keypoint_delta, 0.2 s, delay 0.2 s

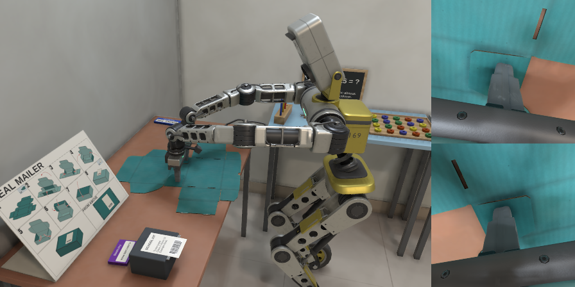R -132 784 1347, -9 100 1, -13 -1 -99, 0. L -153 785 1180, -1 100 0, -13 0 -99, 0. Base. Camera 1565, 0 47 88, 100 0 0

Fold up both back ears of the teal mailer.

R494452532512501505512502495 L497451473504500501502500501 B500500500
